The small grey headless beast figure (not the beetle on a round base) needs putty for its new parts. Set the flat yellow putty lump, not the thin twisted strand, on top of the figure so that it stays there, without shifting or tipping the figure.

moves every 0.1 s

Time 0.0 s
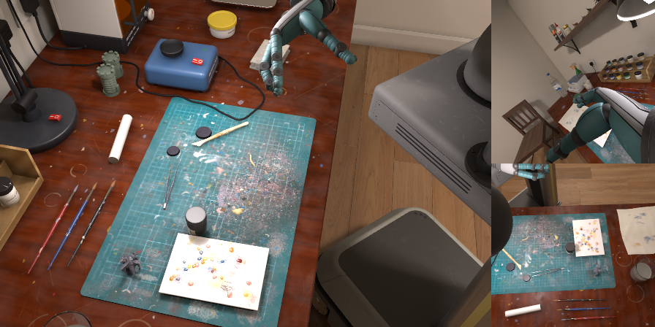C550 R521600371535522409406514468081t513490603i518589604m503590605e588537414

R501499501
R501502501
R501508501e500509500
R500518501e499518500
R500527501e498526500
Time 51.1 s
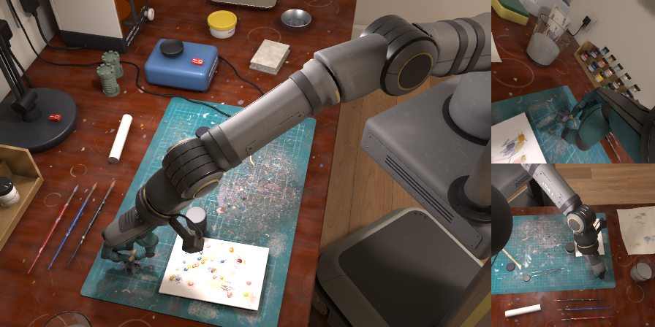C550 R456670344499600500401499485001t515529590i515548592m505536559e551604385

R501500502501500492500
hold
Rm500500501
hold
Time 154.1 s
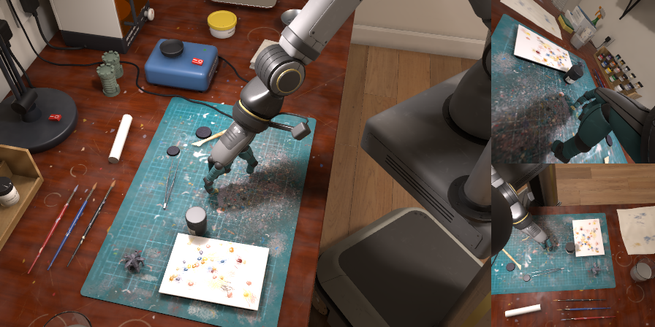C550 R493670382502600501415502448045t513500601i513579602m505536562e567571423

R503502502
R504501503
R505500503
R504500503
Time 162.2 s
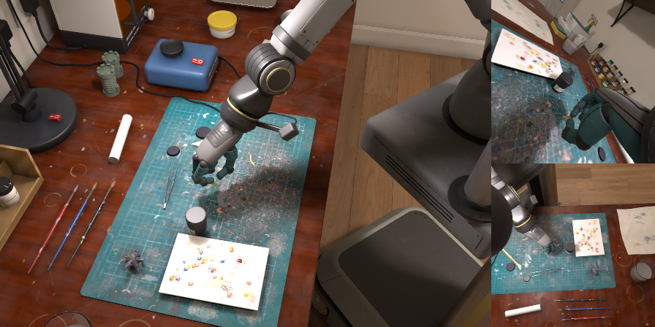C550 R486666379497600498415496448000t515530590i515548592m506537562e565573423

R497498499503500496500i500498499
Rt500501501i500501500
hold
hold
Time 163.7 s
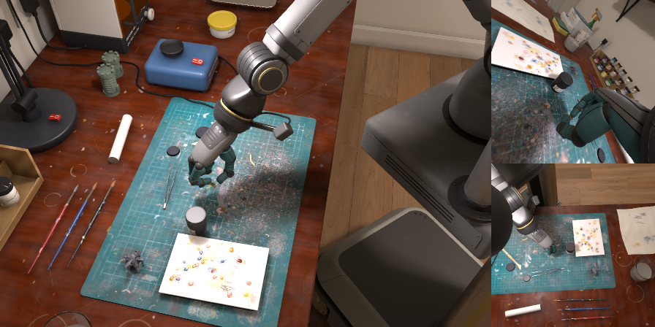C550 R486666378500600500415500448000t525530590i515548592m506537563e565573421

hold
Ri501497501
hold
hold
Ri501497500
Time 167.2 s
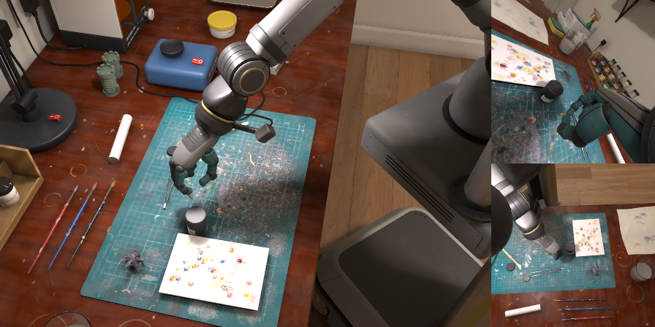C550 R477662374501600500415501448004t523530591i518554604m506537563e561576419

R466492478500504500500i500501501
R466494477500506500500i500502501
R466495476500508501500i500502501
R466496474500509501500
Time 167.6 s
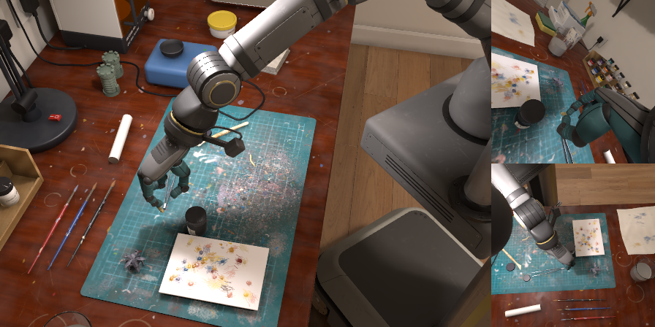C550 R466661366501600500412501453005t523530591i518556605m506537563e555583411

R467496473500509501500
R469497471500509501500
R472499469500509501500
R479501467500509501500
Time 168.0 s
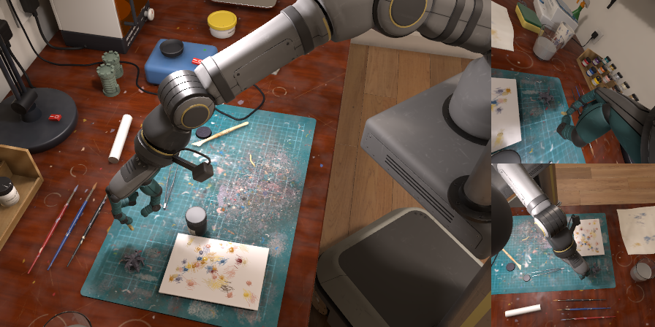C550 R456660357501600500408501462005t523530590i518557605m506537563e550593401

R488503468500508501500
R496504471500507501500
R501505477500506501500
R503505483
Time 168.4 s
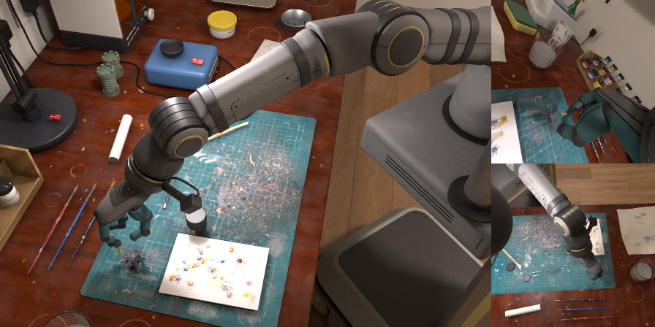C550 R455662348501600500405501469005t523530590i518557605m506537563e549602392

R503505489499503501500
R503504493499502500500
hold
R502501499500501500500
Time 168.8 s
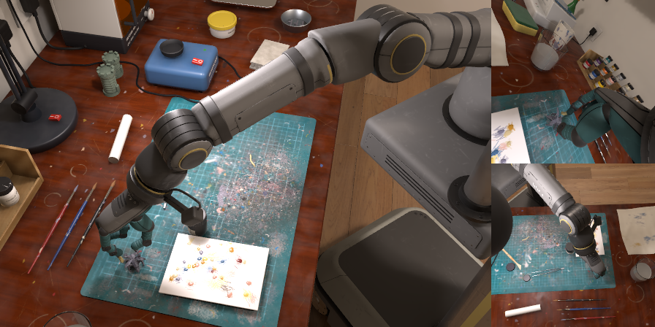C550 R455663346501600500404501471005t523530590i518557605m506537563e549603389

hold
hold
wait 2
R500496501
R500493501
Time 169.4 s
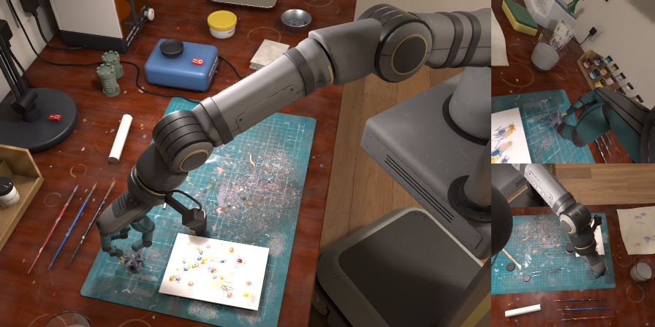C550 R455663346501600500404501472005t523530590i518557605m506537563e550603389

R499490500
R500489500
hold
R501495501
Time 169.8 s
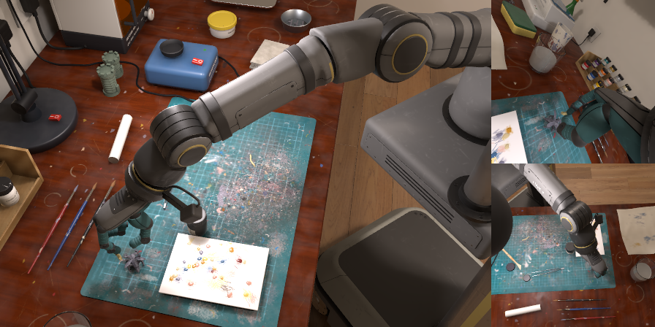C550 R455660345501600500404501472005t523530590i518557605m506537563e550602389

hold
hold
hold
Rt492499500i496518494
Ri495513486
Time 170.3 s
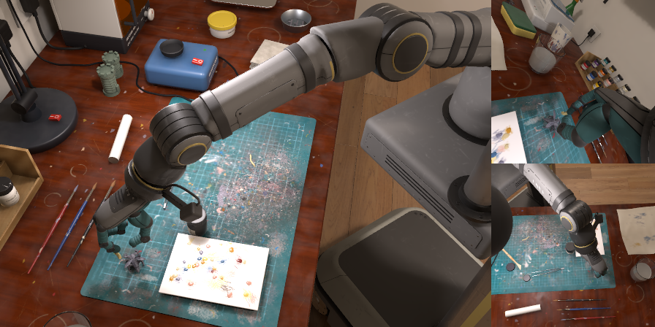C550 R455660345501600500404501472007t521530591i517560605m506537563e550602389

Ri496508487
Ri499497492
Ri500492498
Ri501490499
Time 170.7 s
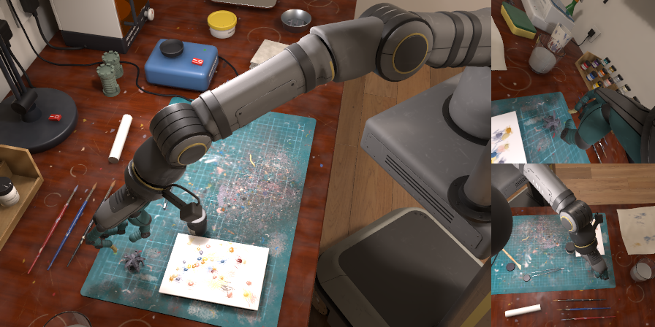C550 R455660345501600500404501472010t515529590i513566592m506537563e550602389

Ri502488500
Rt500498500i502489500
Ri501495500
Rt500499500i500497500
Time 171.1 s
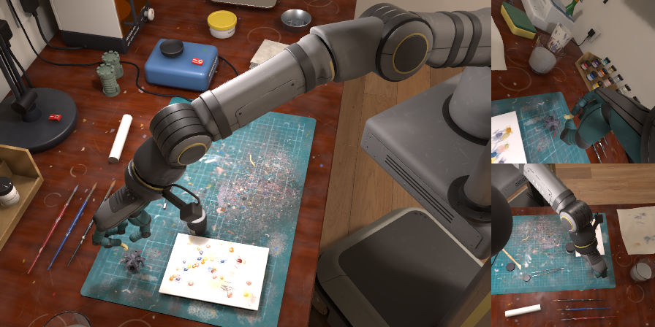C550 R455660345501600500404501472004t515528590i515552592m506537563e550602389

Rt500501500
Rt500499499i500497499
Rt500504497i501492496m500499498
Rt500500499i500498499m500499500
Rt500500501i500502501
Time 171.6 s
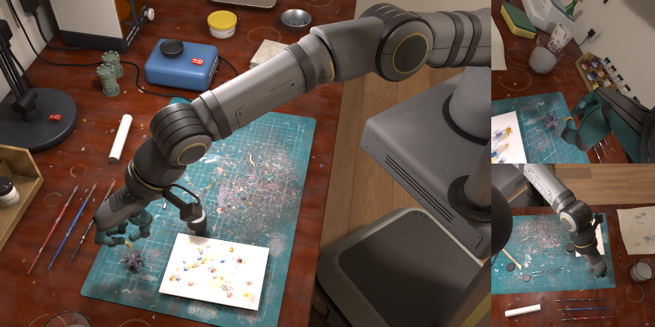C550 R455660345501600500404501472000t515529589i516547590m506537562e550602389

Rt500499502i499504502
hold
hold
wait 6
R501501501t500502500i500499500
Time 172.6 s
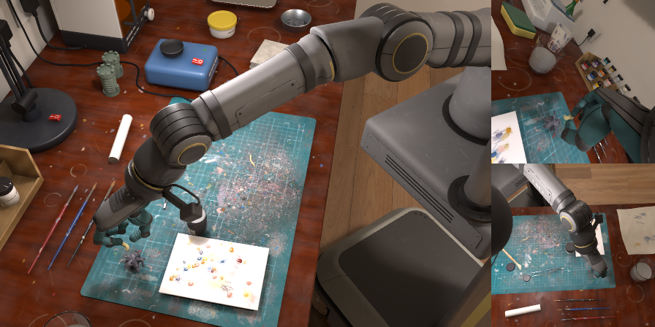C550 R455660345501600500404501472002t515528591i515550592m506536562e550602389

R501502501t501506498i501495498m500500499
R502505501t500503500i500498500m500501500
R502506501t500504498i501497498m500500499
R502507501t501508496i502493496m500500498
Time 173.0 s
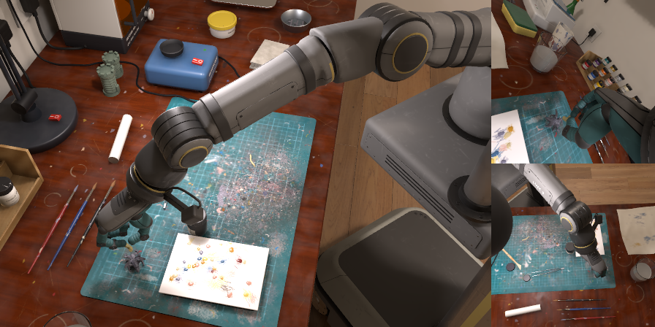C550 R455662345501600500404501472000t515533589i516547590m506536562e550602389

R502506501t500500499i500499500m499500500
R502506501t500503499i500496499m500500499
R502505500t499497502i499503503m500500502
Ri499502502
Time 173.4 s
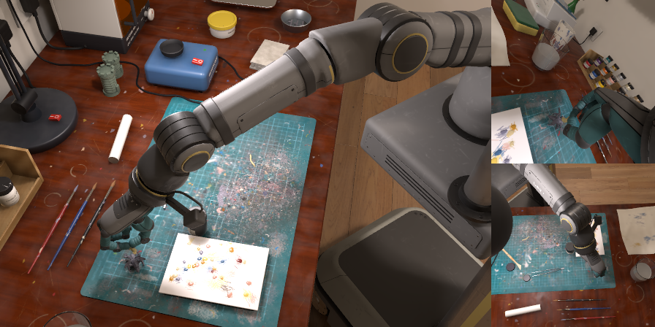C550 R456664345501600500404501472000t515534589i516545591m505536562e550602389

hold
R501500501
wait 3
Rt508499501
hold
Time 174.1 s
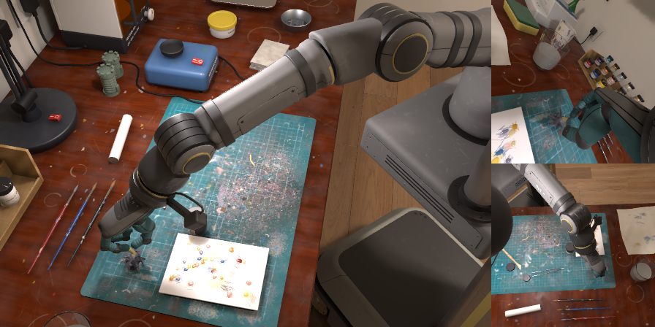C550 R456664345501600500404501472000t516532591i515547592m505536563e550602389

hold
Rt502500500
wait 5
R500501502
R500503502
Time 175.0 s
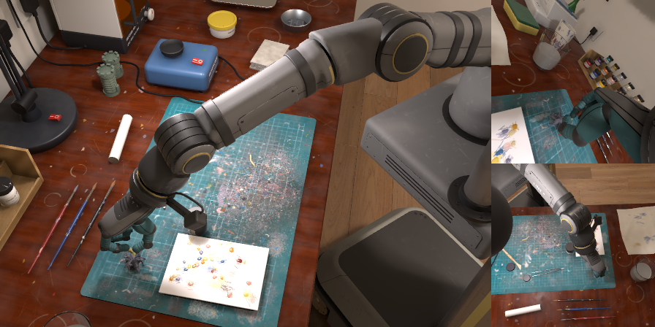C550 R456664345501600500404501472000t522531591i515547592m505536563e550602389

R500504502
R500504501
R499504501
R498503500
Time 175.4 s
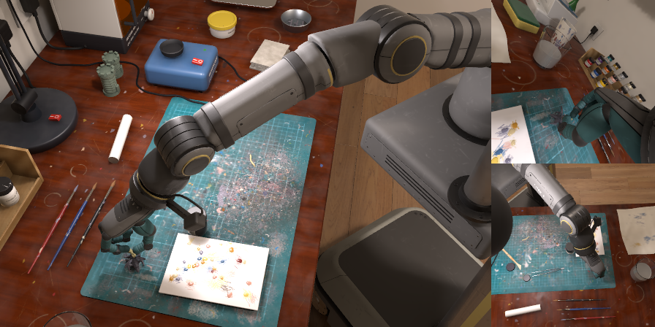C550 R456666346501600500404501472000t522531591i515547592m505536563e549603389

R498502500
R498502500
hold
R499502501
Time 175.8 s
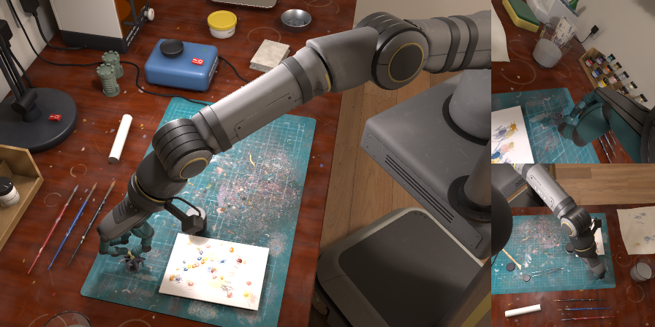C550 R455667345501600500404501472000t522531591i515547592m505536563e549606388

hold
hold
hold
hold
R501497501500499501500
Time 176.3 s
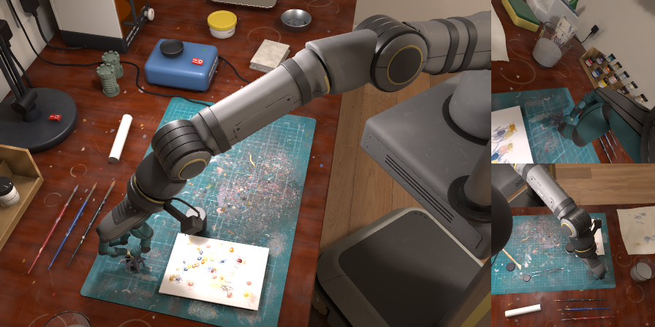C550 R454667345501600500404501472000t522531591i515547592m505536563e549606388

R502495502499497501500
R502494503499492503500
R503493503498486505500
R504495503497481507500
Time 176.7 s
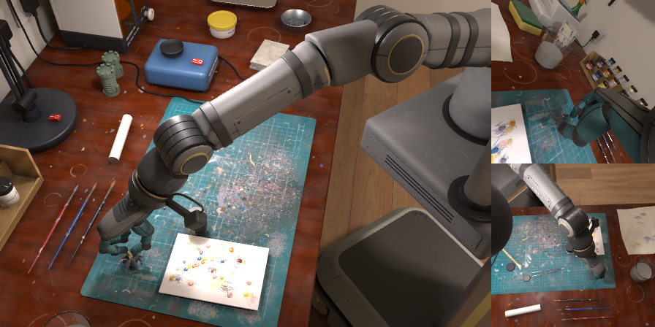C550 R455666345499600500406499467000t522531591i515547592m505536563e549603391

R504496504496478508500
R504497504495478508500
R504498504495478507500
R503498503495482506500
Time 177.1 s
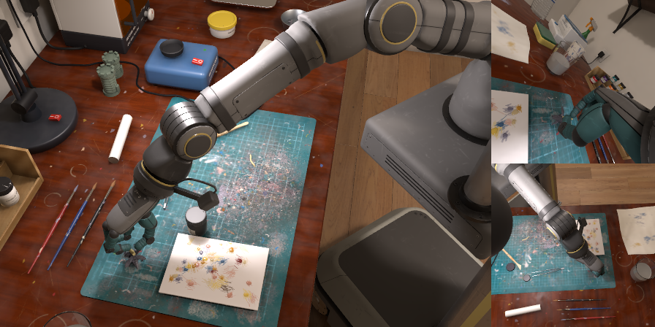C550 R456665346491599494418489444000t522531591i515547592m505536563e548600400

R502499503496486505500
R501499502497491503500
hold
hold
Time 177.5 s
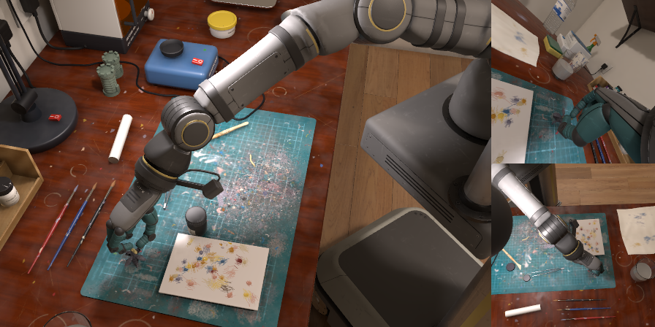C550 R456665347488599489425484435000t522531591i515547592m505536563e547602406

hold
hold
hold
Rt498500500
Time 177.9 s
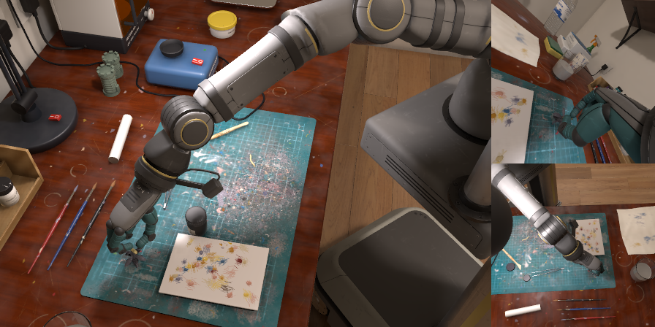C550 R456665347488599489426483435000t522531591i515547592m505536563e546602406

hold
hold
hold
hold
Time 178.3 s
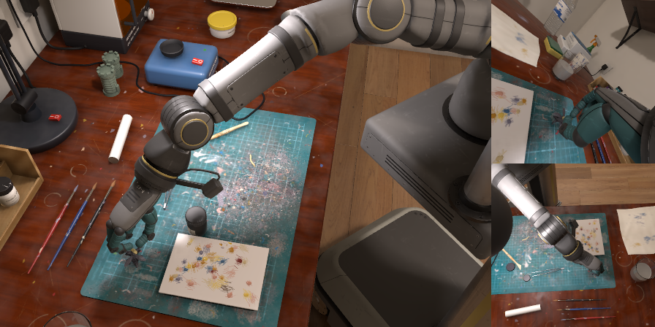C550 R456665347488599489426483435000t520531591i515547592m505536563e546602406

hold
hold
hold
hold
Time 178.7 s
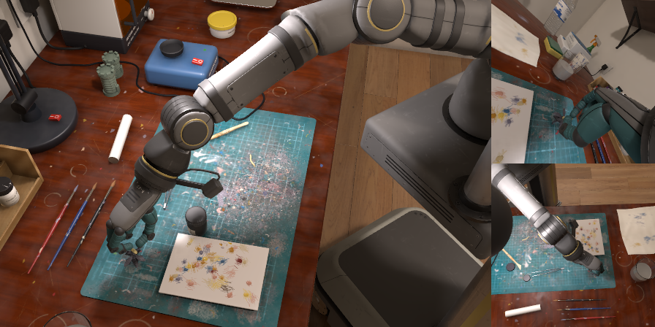C550 R456665347488599489426483435000t520531591i515547592m505536563e546602406

hold
hold
hold
hold
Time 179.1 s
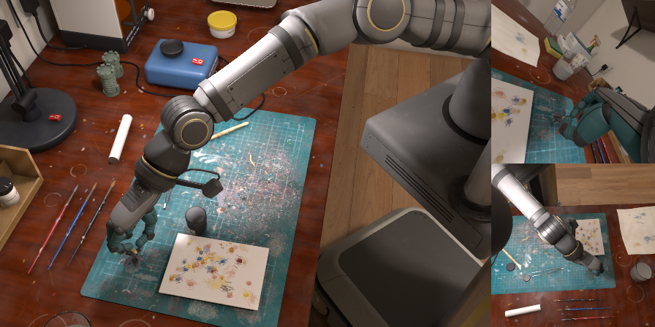C550 R456665347488599489426483435000t520531591i515547592m505536563e546602406

hold
hold
hold
hold
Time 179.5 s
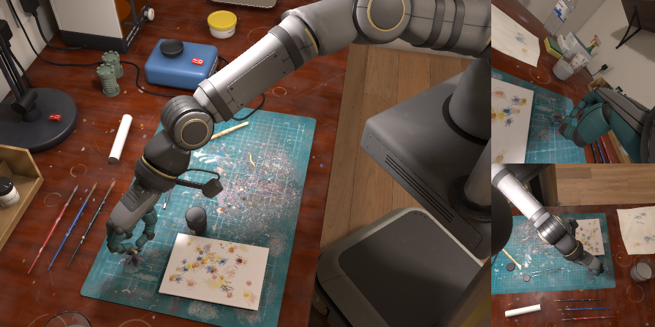C550 R456665347488599489426483435000t520531591i515547592m505536563e546602406

hold
hold
R500500502
R500501502
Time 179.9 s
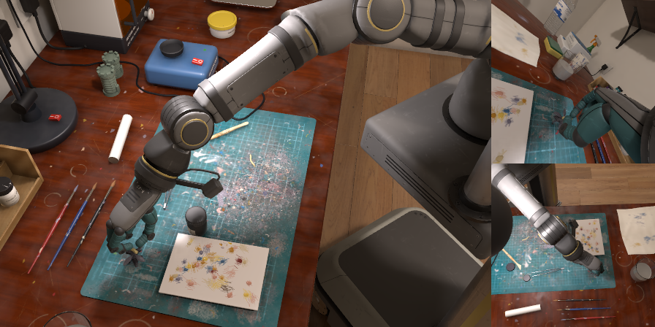C550 R456665347488599489426483435000t520531591i515547592m505536563e546602406

R500502502
R500502502
hold
R500501503
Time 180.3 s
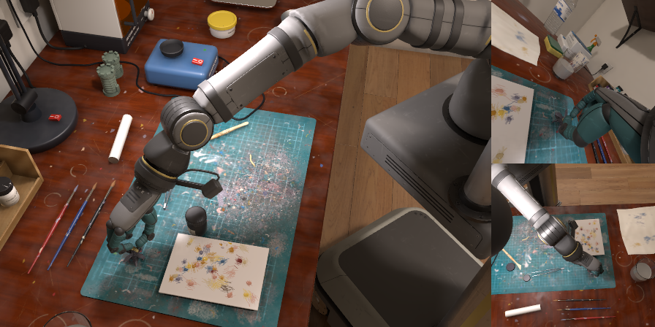C550 R456666347488599489426483435000t520531591i515547592m505536563e546602406

R500501503
R501502503
hold
R501501501
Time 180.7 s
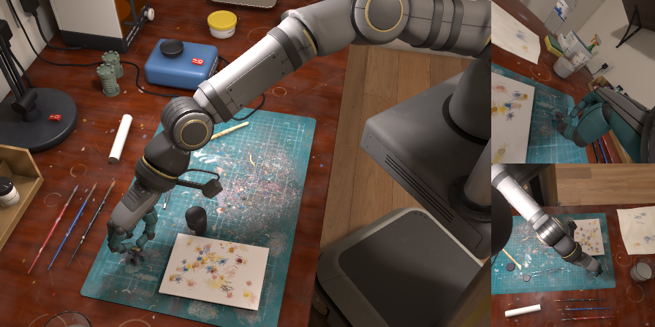C550 R456667348488599489426483435000t520531591i515547592m505536563e546603407

R500500501
hold
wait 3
R500500501
R500501501
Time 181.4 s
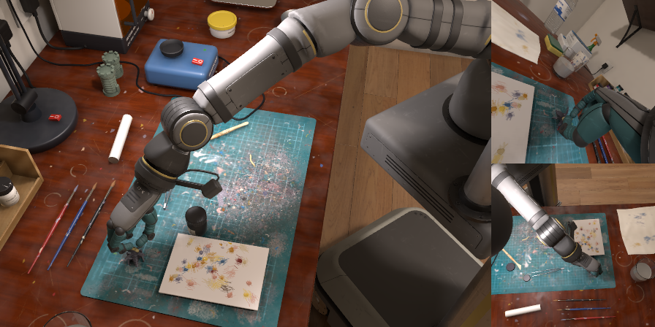C550 R456667348488599489426483435000t520531591i515547592m505536563e546603407

R499501500
R499501500
hold
hold
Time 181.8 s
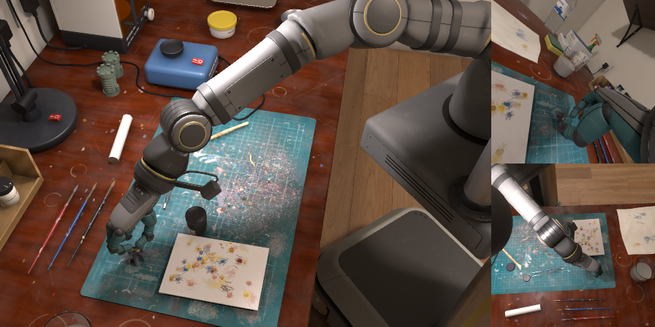C550 R455668347488599489426483435000t520531591i515547592m505536563e546604406

R500500501
hold
hold
hold
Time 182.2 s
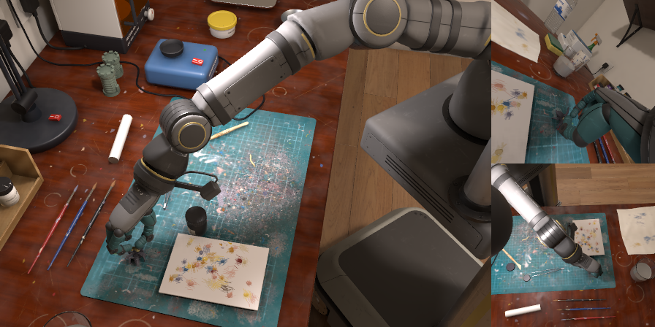C550 R455668348488599489426483435000t520531591i515547592m505536563e546604406

R500499501501500499500
R500500501502500498500
R500501501503500497500
R501501501503500496500
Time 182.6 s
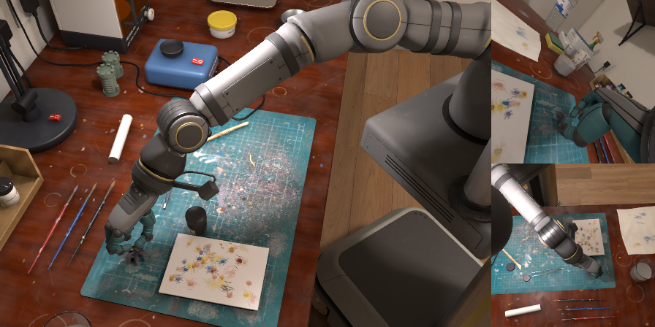C550 R455668348489599490426485434000t520531591i515547592m505536563e546605405

R501501501503500497500
R500501501503500497500
hold
R500501500502500498500
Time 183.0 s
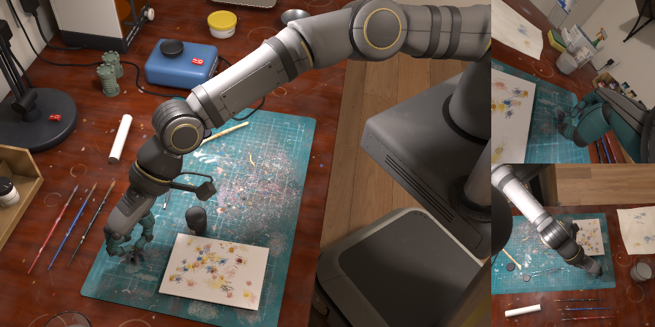C550 R455669348493600494426490434000t520531591i515547592m505536563e546607403

hold
R501500501
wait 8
R501500501
hold
hold
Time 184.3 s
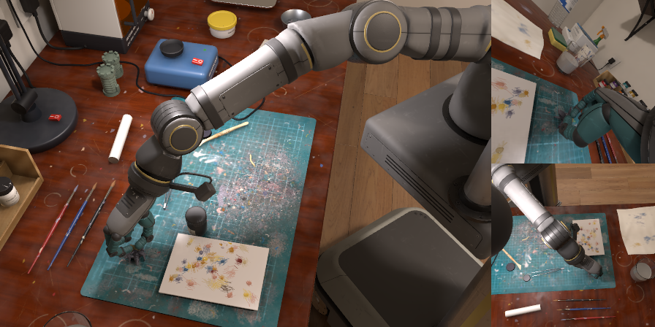C550 R455669348494600494425492434000t520531591i515547592m505536563e546607402

R500500501
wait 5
R501500501
hold
hold
hold
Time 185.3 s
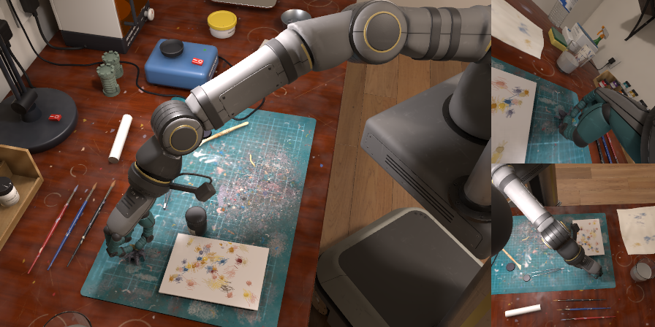C550 R455669348494600494425492434000t520531591i515547592m505536563e545607402

R500500501
hold
R500501500
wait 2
R501500501t501500500
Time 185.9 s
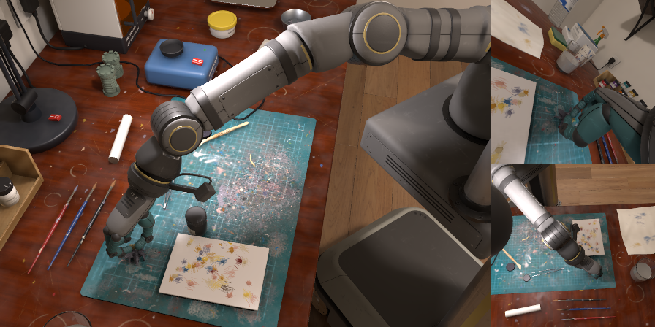C550 R455669348494600494425492434000t520532590i515547592m505536563e545608401

Rt502499500
Rt503499500
Rt503499500
hold
hold
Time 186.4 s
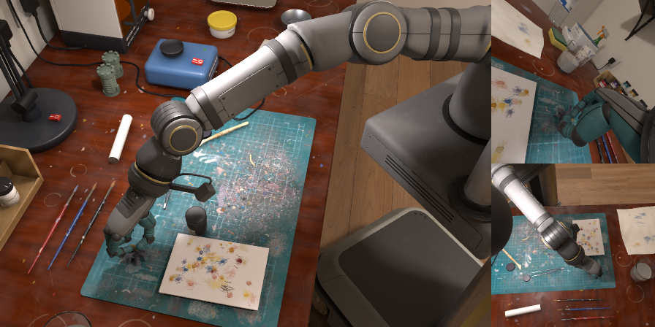C550 R455669348494600494425492434000t523531590i515547592m505536563e545608402

Rt499500501
Rt497500501
R501500501499500501500
R501500501497500503500t497500501
R501499501495500505500
R501499502494500507500
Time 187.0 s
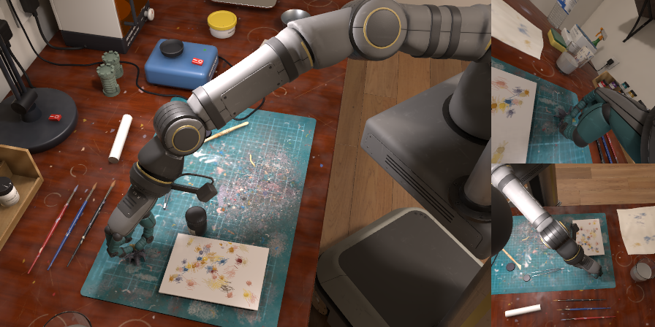C550 R455669348492599492426489434000t520532590i515547592m505536563e546606403

R501499501494500506500t500499500
hold
hold
hold
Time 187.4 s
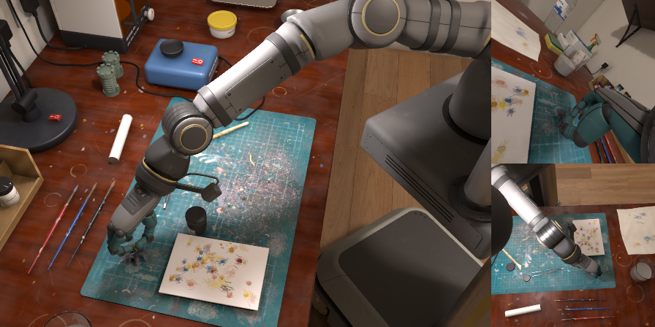C550 R455669348487598488426482435000t520532590i515547592m505536563e546605407

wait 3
Ri500499500
Ri500502501
hold
Ri500502501
Ri500502501
Rt501499501i500502501
Ri500502501
Ri500502501
Ri500502501
Ri500502501
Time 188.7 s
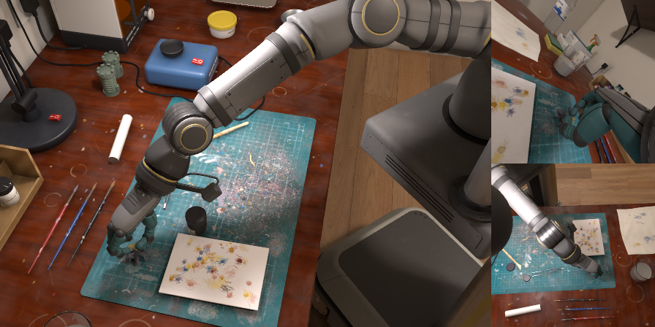C550 R455669348487598487426481435000t521532590i516551594m505536563e546605407

Ri500502501
Ri500502501
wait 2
Ri501501501
hold
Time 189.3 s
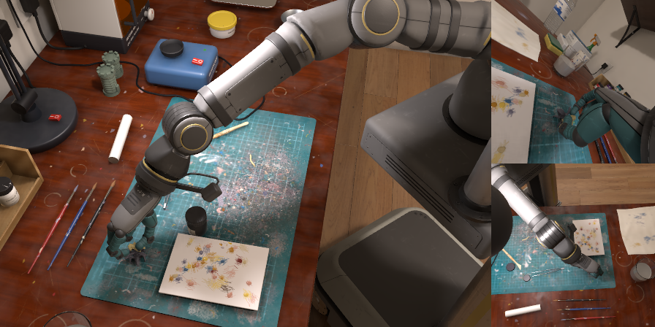C550 R455669348487598487426481435001t521532590i516554596m505536563e546605407

hold
Ri501501501
hold
hold
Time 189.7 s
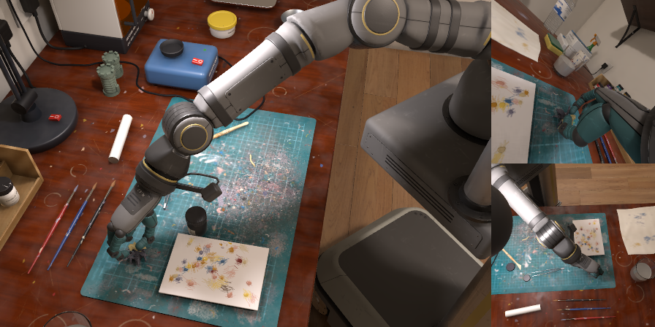C550 R455669348487598487426481435002t521532590i517555597m505536563e546605407

hold
Ri500501500
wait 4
R500499501
hold
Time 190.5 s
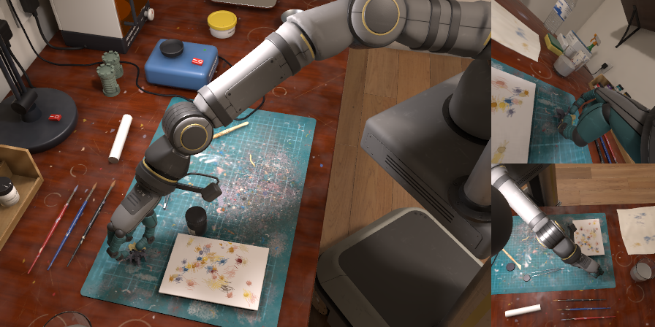C550 R455669348487598487426482435002t521531590i517556597m505536563e546605407

R500498501
hold
R501497501
hold
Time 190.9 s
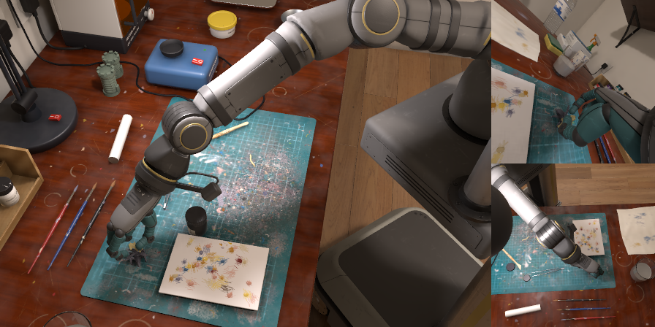C550 R455669348487598487426481435003t521531591i517556597m505536563e546604407

hold
Rt499500500
hold
hold
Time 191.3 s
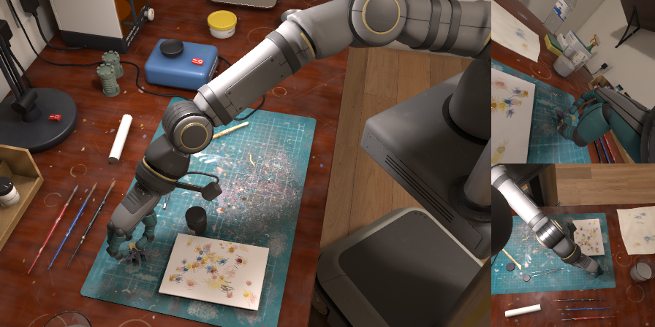C550 R455669348487598487426481435003t520531591i517556597m505536563e546604407

hold
hold
hold
hold
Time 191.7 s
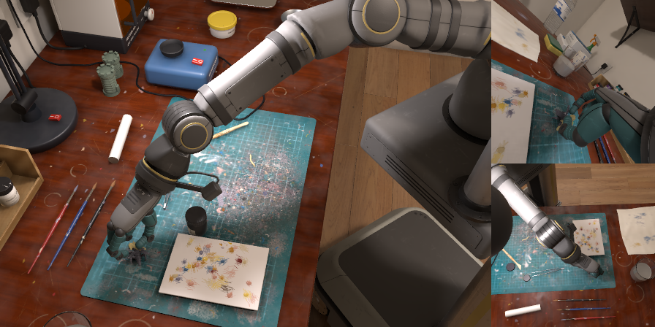C550 R455669348487598487426481435003t520531591i517556597m505536563e546604407

hold
hold
hold
hold
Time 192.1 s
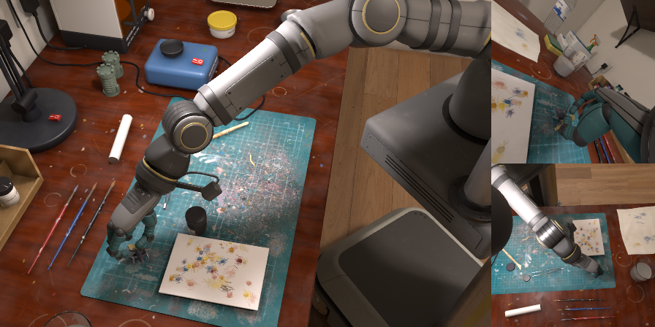C550 R455669348487598487426481435003t520531591i517556597m505536563e546604407

hold
hold
hold
hold
